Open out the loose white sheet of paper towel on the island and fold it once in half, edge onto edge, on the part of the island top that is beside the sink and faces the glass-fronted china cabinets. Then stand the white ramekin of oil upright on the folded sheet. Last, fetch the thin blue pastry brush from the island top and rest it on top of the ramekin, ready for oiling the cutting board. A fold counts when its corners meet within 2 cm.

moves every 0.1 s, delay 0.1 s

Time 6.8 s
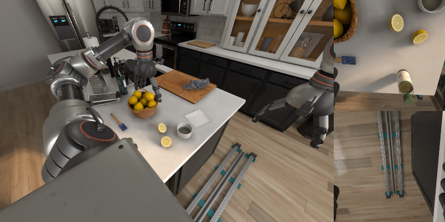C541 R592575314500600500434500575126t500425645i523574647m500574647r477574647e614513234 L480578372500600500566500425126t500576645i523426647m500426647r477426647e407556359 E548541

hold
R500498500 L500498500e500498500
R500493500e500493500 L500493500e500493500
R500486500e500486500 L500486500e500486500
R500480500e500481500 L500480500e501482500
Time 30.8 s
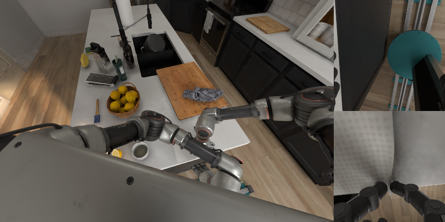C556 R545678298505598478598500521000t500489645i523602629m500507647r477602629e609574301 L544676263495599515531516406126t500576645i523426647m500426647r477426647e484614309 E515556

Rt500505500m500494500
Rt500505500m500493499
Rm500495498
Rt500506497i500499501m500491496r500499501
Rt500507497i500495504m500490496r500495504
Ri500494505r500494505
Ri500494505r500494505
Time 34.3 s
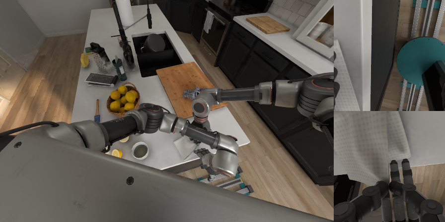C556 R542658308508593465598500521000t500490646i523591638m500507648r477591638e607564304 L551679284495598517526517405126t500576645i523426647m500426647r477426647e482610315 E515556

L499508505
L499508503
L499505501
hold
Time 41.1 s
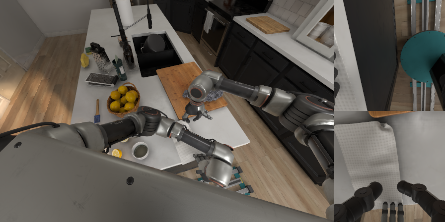C556 R535648334502600494597500526018t500482645i523601631m500517646r477601631e607581300 L547682277499598518509518402126t500576645i523426647m500426646r477426646e480613314 E515556

R499500499500500501500 L500501501r500501501e485522484
R492501493502500501500 L500494501e491511492
R485503487504500501500 L497486501m500503502e495501502
R482506485504500501500 L490480501498503500500i500500499m500499500r500499500e492496510
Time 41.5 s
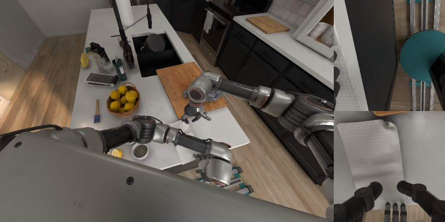C556 R532648332501600496597500526018t500482645i523601631m500517646r477601631e607582299 L547680277498599517509517402126t500576645i523427647m500429647r477427647e475621308 E515556

R483509485503500501500 L481479501497506500500i500499499m500497499e485496515
R484511487 L469480500495510500500i500498499e474496519
R485513488501500500500 L460482500493512501500e465495521
R487514489 L456483501492513502500e462494521
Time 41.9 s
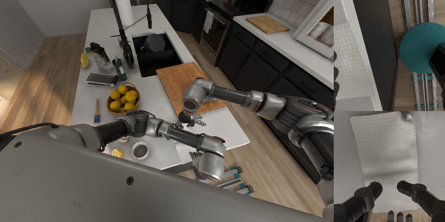C556 R524653325500600500597500526018t500482645i523601631m500517646r477601631e603586300 L534671277501600510496510401126t500576645i523427647m500426647r477425647e464619317 E515556

R488516490 L455483501492514502500e461493520
R489517490 L455484500492514502500e460491518
R490517491 L456484501492515502500e459489517
R490517491 L455486506493517501500
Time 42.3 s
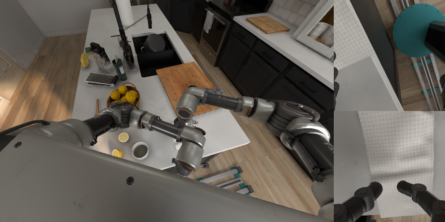C556 R519660321500600500597500526018t500482645i523601631m500517646r477601631e599590300 L514663277500600499474499403126t500576645i523426646m500426647r477425647e446615325 E515556

R489517491 L455490511495519501500
R490515493e492517494 L457495518497522501500e460472520
R492513494e493521491 L471498516499518501500e472475516
R496507496e496513494 L488499508
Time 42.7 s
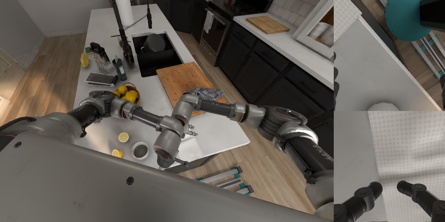C556 R516666318500600500597500526018t500482645i523601631m500517646r477601631e596595299 L498660282499600495450495414126t500576645i523426646m500426647r477425647e432607331 E515556

L499500501500502501500
hold
hold
R500505500 L492500501500502500500
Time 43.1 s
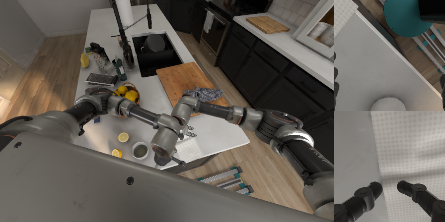C556 R515667318500600500597500526018t500482645i523601631m500517646r477601631e595598297 L497660283498600495446494416126t500576645i523426646m500426647r477425647e429604333 E515556

R499510499 L483500501500505500500
R499512499 L474500502500508501500
R500512499 L466500504500511501500
R500513498 L463500509500514500500
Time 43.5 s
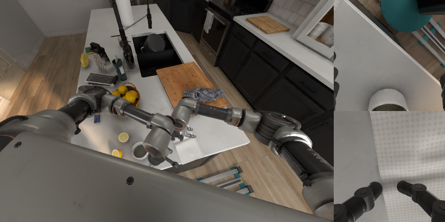C556 R515672317500600500597500526018t500482645i523601631m500517646r477601631e594600296 L486660284497600495437494423126t500576645i523426646m500426647r477425647e419600334 E515556

R500513498 L464499514501517500500
R500510499 L469499521500521501500
R500508500500499500500 L474499525500525501500
R501508500 L478499528500526500500
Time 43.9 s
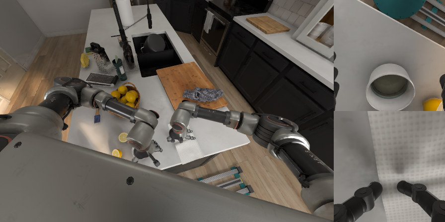C556 R515676317500600500596500526018t500482645i523601631m500517646r477601631e594602295 L474660291496600497419494442126t500576645i523426646m500426647r477425647e407592334 E515556

R501507500 L482499529500524500500
R500504500 L486499523500518501500
L491499515500512501500
L496499508500506500500
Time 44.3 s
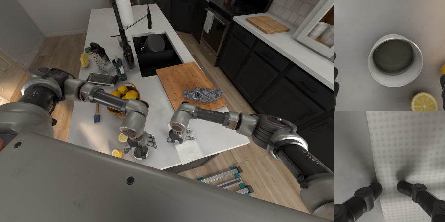C556 R515679317500600500596500527018t500482645i523601631m500517646r477601631e593603295 L467659302495600498405494470126t500576645i523426646m500426647r477425647e396580334 E515556

hold
hold
Rm500499501
hold
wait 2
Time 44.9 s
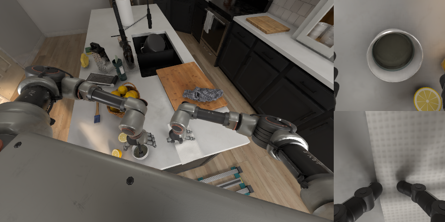C556 R515678317500600500596500527017t500482645i523601631m500517647r477601631e593603295 L466659303495600498404494473126t500576645i523426646m500426647r477425647e394579334 E515556

hold
Rm500500499
Rm500501499
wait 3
Rt500505500m500496501
hold
Rt500505500m500496500
Rt500505500m500494500
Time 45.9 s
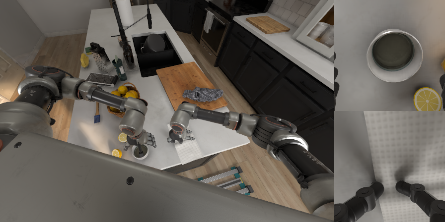C556 R515679317500600500596500527013t500485645i523601631m500515647r477601631e593603295 L466659303495600498404494473126t500576645i523426646m500426647r477425647e394579334 E515556

Rt500505500
Rt500505500m500495500
Rt500505500m500494500
Rt500506500m500494500
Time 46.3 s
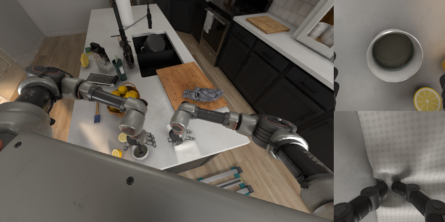C556 R515678317500600500596500527001t500490645i523601631m500509647r477601631e593603295 L466659303495600498404494473126t500576645i523426646m500426647r477425647e394579334 E515556

Rt500506500m500494500
Rt500506500m500494500
Rt500503499i500501499m500495498r500501499
Rt500506497i500499501m500491496r500499501
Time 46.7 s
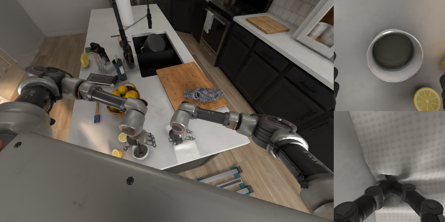C556 R515678317500600500596500527000t500493647i523601631m500506648r477601631e593603295 L466659303495600498404494473126t500576645i523426646m500426647r477425647e394579334 E515556

Rt500507497i500497502m500490496r500497502
Ri500497502r500497502
Ri500497502r500497502
Ri500494504r500494504
Ri500494504r500494504
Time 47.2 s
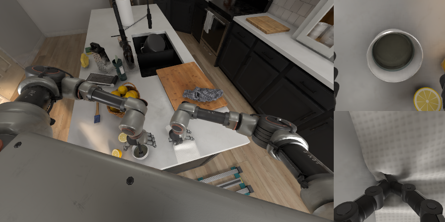C556 R515678317500600500596500527000t500493646i523597634m500506648r477597634e593603295 L466659303495600498404494473126t500576645i523426646m500426647r477425647e394579334 E515556

hold
Ri500498502r500498502
hold
Ri500499501r500499501
hold
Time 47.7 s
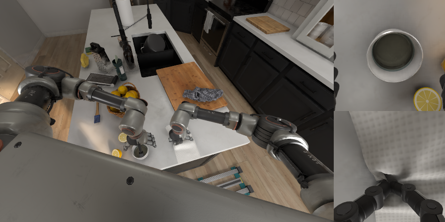C556 R515678317500600500596500527000t500493646i523592638m500506648r477592638e593603295 L466659303495600498404494473126t500576645i523426646m500426647r477425647e394579334 E515556

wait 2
R501499500
R501496500500501500500
R500495500
R500495500
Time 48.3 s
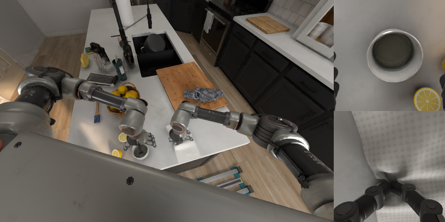C556 R515677317500600500597500526000t500494646i523591638m500507648r477591638e594602295 L466659303495600498404494473126t500576645i523426646m500426647r477425647e394579333 E515556

R500496500
hold
hold
hold
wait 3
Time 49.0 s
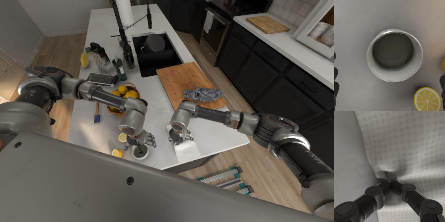C556 R515676317500600500597500526000t500494646i523591638m500507648r477591638e594602295 L466659303495600498404494473126t500576645i523426646m500426647r477425647e394579334 E515556

hold
hold
Rt500505497i500501499m500492496r500501499
Rt500498498i500506496m500499497r500506496
Rt500490499i500510492m500507498r500510492
Rt500488499i500510492m500510499r500510492
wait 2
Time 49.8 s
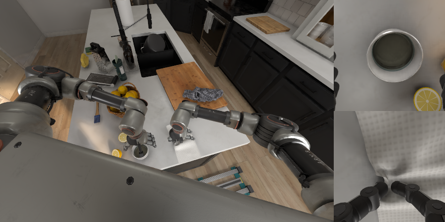C556 R515676317500600500597500526010t500485645i523601631m500513646r477601631e594602295 L466659303495600498404494473126t500576645i523426646m500426647r477425647e394579334 E515556

hold
hold
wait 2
R499502500
R498504501
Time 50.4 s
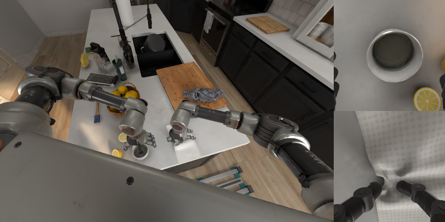C556 R515676317500600500597500526018t500481645i523602629m500517647r477602629e594602295 L466659303495600498404494473126t500576645i523426646m500426647r477425647e394579334 E515556

hold
hold
R500501500
hold
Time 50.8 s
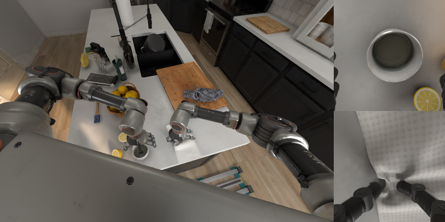C556 R515677317500600500597500526018t500481645i523602629m500517647r477602629e593602295 L466659303495600498404494473126t500576645i523426646m500426647r477425647e395579334 E515556

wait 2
Rt500504500m500495500
hold
Rt500504500m500494500
Rt500504500m500494500
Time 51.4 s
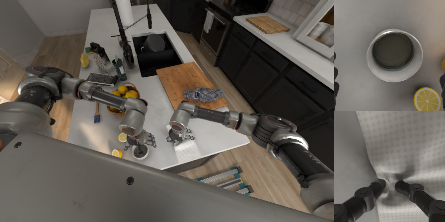C556 R514677317500600500597500526013t500483645i523602629m500514647r477602629e593602295 L466659303495600498404494473126t500576645i523426646m500426647r477425647e394579334 E515556

Rt500504500m500494500
Rt500504500m500494499
Rt500504500
Rt500504500m500497500
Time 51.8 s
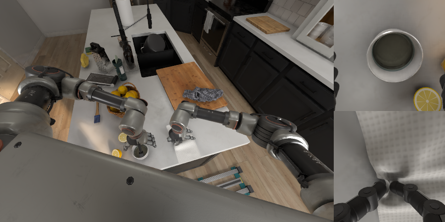C556 R514677317500600500597500526000t500488645i523602629m500506647r477602629e593602295 L466659303495600498404494473126t500576645i523426646m500426647r477425647e394579334 E515556

Rt500504500
Rt500505500
Rt500503499i500499501m500494498r500499501
Rt500503498i500496504m500493497r500496504
Rt500503498i500495505r500495505
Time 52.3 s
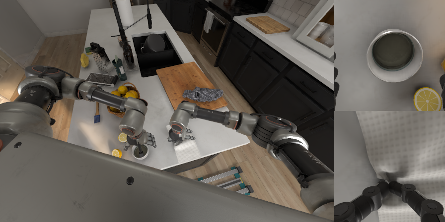C556 R515677317500600500597500526000t500491645i523602630m500505647r477602630e593602295 L466659303495600498404494473126t500576645i523426646m500426647r477425647e394579334 E515556

R501497500
R501491500t500504499i500497502r500497502
R502488501499500499500i500498501r500498501
R502487501i500497502r500497502
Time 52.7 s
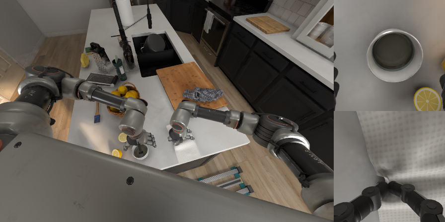C556 R515675317500600500597500526000t500491645i523596634m500505647r477596634e594601295 L466659303495600498404494473126t500576645i523426646m500426647r477425647e394579334 E515556

R501490501i500495503r500495503
Rt500503498
R500499500i500497502r500497502
Rm500495497
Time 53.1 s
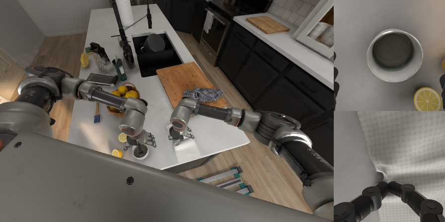C556 R515671317501600499597499526000t500491645i523591638m500505647r477591638e594599296 L466659303495600498404494473126t500576645i523426646m500426647r477425647e394579334 E515556

hold
Rt500502499i500501500m500497498r500501500
Rt500496500i500505496m500504500r500505496
Rt500491500i500509493m500511500r500509493
Rt500490500i500510492m500512500r500510492
hold
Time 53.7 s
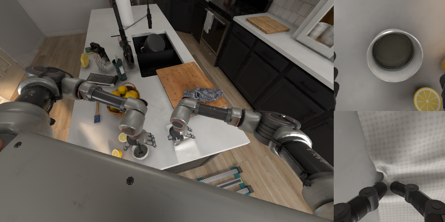C556 R515671317501600499597499526007t500486645i523597633m500511646r477597633e594599296 L466659303495600498404494473126t500576645i523426646m500426647r477425647e394579334 E515556

hold
hold
Rt500500501m500500501
Rt500501500m500499500
Rt500501500m500499500
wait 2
R499505500
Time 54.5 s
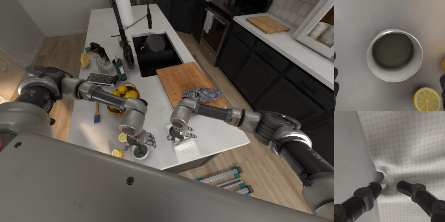C556 R515671317501600499597499526018t500481645i523602629m500517647r477602629e594599296 L466659303495600498404494473126t500576645i523426646m500426647r477425647e394579334 E515556

R498510500501500501500
R498512499
R499511499
R499509500
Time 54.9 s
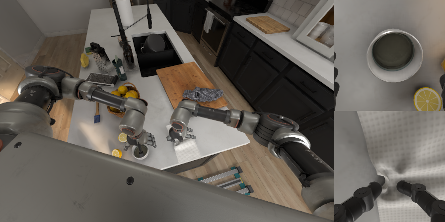C556 R515675317500600500597500526018t500481645i523603629m500517647r477603629e594601296 L466659303495600498404494473126t500576645i523426646m500426647r477425647e394579334 E515556

R500507500
hold
hold
R500500500
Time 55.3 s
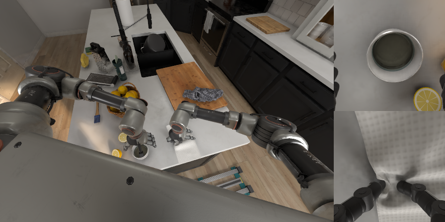C556 R515678317500600500597500526018t500481645i523603629m500517647r477603629e593602295 L466659303495600498404494473126t500576645i523426646m500426647r477425647e394579334 E515556

hold
Rt500503500m500497500
Rt500505500m500495500
Rt500505500m500495500
Rt500505500m500495500
Rt500505500m500495500
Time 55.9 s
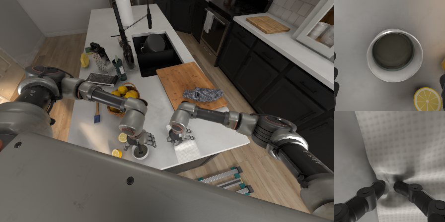C556 R515678317500600500597500526008t500486645i523603629m500512647r477603629e593602295 L466659303495600498404494473126t500576645i523426646m500426647r477425647e394579334 E515556

Rt500505500m500495500
Rt500505500m500494500
Rt500505500m500494500
Rt500505500m500494500
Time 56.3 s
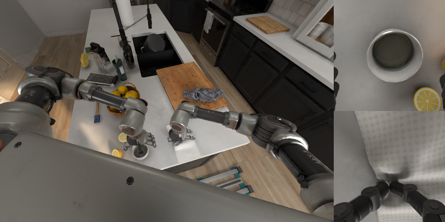C556 R515678317500600500597500526000t500491645i523603629m500507647r477603629e593602295 L466659303495600498404494473126t500576645i523426646m500426647r477425647e394579334 E515556

Rt500505500m500494499
Rt500506500
Rt500504498m500493497
Rt500507497i500496504m500488495r500496504
Ri500494505r500494505
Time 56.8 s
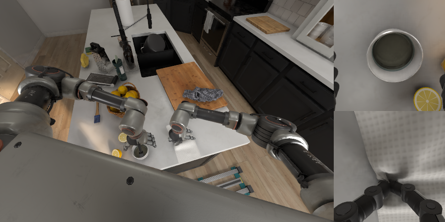C556 R515678317500600500597500526000t500493646i523602629m500506648r477602629e593602295 L466659303495600498404494473126t500576645i523426646m500426647r477425647e394579334 E515556

Rt500507497i500494505m500488495r500494505
Ri500494505r500494505
Ri500494505r500494505
R501496500i500495503r500495503
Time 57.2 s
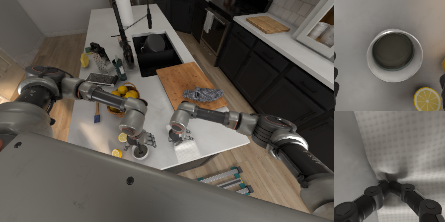C556 R515678317500600500597500526000t500493646i523596634m500506648r477596634e593602295 L466659303495600498404494473126t500576645i523426646m500426647r477425647e394579334 E515556

R502491500i500499501r500499501
R502489501
R501489501
R501489500
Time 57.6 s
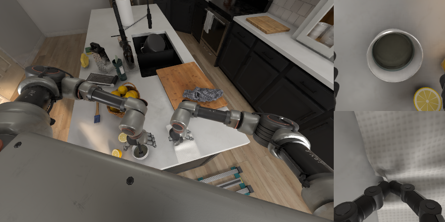C556 R515675317500600500597500526000t500493646i523592638m500506648r477592638e594601296 L466659303495600498404494473126t500576645i523426646m500426647r477425647e394579334 E515556

R502490500t500502499i500503498m500498498r500503498
Rt500501499i500505496m500499499r500505496
R500498500i500507494r500507494
Ri500507494m500497498
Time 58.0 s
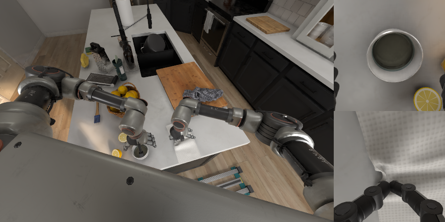C556 R516671317500600500597500526000t500493646i523595636m500507648r477595636e595599296 L466659303495600498404494473126t500576645i523426646m500426647r477425647e394579334 E515556

Rt500502499m500496498r500505495
Rm500495498
Rt500503498i500503498m500495497
Rr500504497
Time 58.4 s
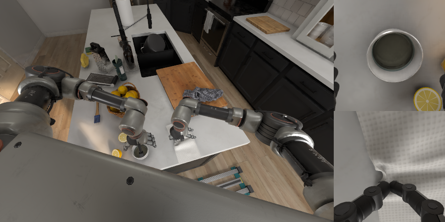C556 R516671317500600500597500526000t500492646i523599632m500507648r477597634e595599296 L466659303495600498404494473126t500576645i523426646m500426647r477425647e394579334 E515556

Ri500501499m500494497r500503497
Rt500504498i500499500r500504497
Rt500500499i500499500m500498498
Rt500494500i500502498m500505500
Rt500489500i500504497m500510500r500504496
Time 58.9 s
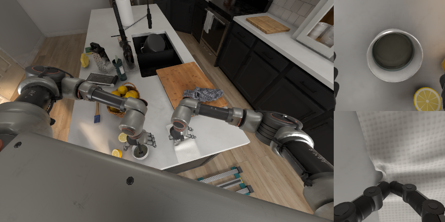C556 R516671317500600500597500526000t500492645i523599632m500507647r477599633e595599296 L466659303495600498404494473126t500576645i523426646m500426647r477425647e394579334 E515556

Ri500503498r500504496
hold
Rt500497500
hold
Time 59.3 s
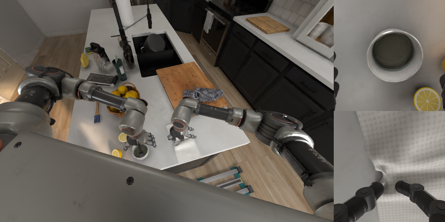C556 R516671317500600500597500526016t500482645i523603629m500516647r477599632e595599296 L466659303495600498404494473126t500576645i523426646m500426647r477425647e394579334 E515556

Rm500499500
hold
Rt500501500
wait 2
R505504502m500498499r500504497
R509508504t500506498i500499501m500489496r500502498
R510510504t500502500i500500499m500497500r500503497
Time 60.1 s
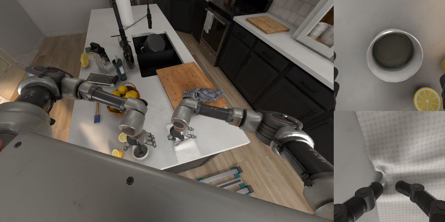C556 R517672317500600500597500526015t500483645i523603629m500515647r477600632e596599296 L466659303495600498404494473126t500576645i523426646m500426647r477425647e395579334 E515556

R509510503t500505499i500499500m500493498r500501499
R505509501t500512495i500496503m500484492r500495504
R501509500t500500501i500501499m500503501r500501499
R500509500
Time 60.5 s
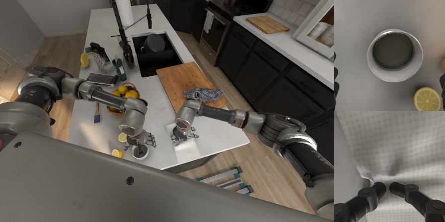C556 R520676319500600500597500526000t500490643i523600631m500504643r477599632e597601294 L466659303495600498404494473126t500576645i523426646m500426647r477425647e394579334 E515556

R500508500
hold
R500501500
R500501500
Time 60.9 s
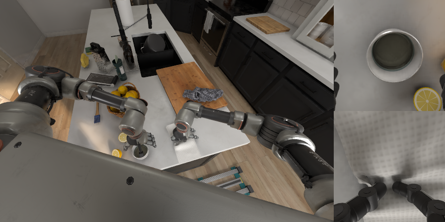C556 R520679319500600500596500526007t500487645i523602629m500512646r477602629e597601294 L466659303495600498404494473126t500576645i523426646m500426647r477425647e394579334 E515556

hold
Rt500495500m500503500
R499501500m500504501
R498501499t500494501m500504501
R497501499t500492501m500506501
R497501499t500492501m500507501
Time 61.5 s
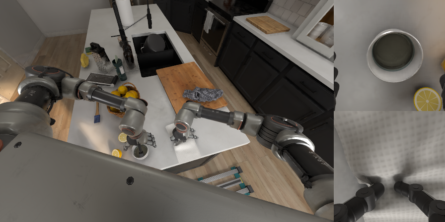C556 R519679319500600500597500526012t500484644i523602629m500514646r477602629e597602294 L466659303495600498404494473126t500576645i523426646m500426647r477425647e394579334 E515556

R497501499t500490501m500510501
R497501499
R498501499t500490501m500510501
R498501499t500490501m500510501
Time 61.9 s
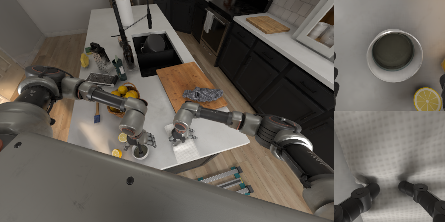C556 R518679318500600500597500526024t500478644i523602629m500520646r477602629e596602294 L466659303495600498404494473126t500576645i523426646m500426647r477425647e394579334 E515556

R497501499t500489501m500511501
R497502500t500490500m500511500
R497502500t500491500m500510500
R497501499t500490500m500511500
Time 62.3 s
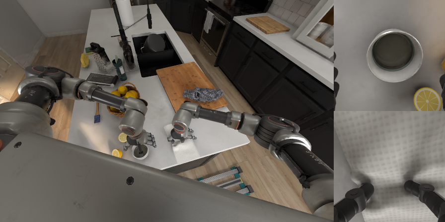C556 R517679318500600500597500526040t500470645i523602629m500528646r477602629e595602295 L466659303495600498404494473126t500576645i523426646m500426647r477425647e394579334 E515556

R497501499
R498501499t500502500i500500501m500496500r500499501
Rt500514498i500498502m500480496r500496504
R499501500t500526493i500495505m500464488r500494505
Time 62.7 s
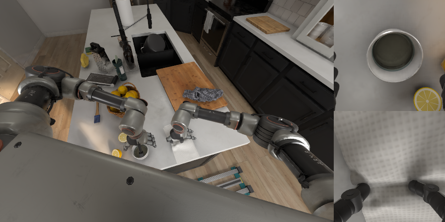C556 R516679318500600500597500526039t500469644i523602629m500526645r477602630e594602295 L466659303495600498404494473126t500576645i523426646m500426647r477425647e394579334 E515556

Rt500530489i500494505m500461481r500494505
Rt500521493i500494505m500477490r500494505
Rt500509499i500494505m500495501r500494505
Rt500505501i500494505m500500504r500493505
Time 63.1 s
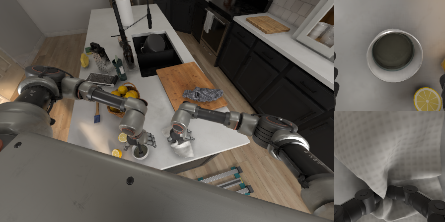C556 R516679318500600500597500526000t500486641i523595635m500503638r477594636e594602295 L466659303495600498404494473126t500576645i523426646m500426647r477425647e394579334 E515556

Rt500502501i500493505m500503504r500494504
Rt500502501m500503504
Rt500501501m500504503r500497502
Rr500498501
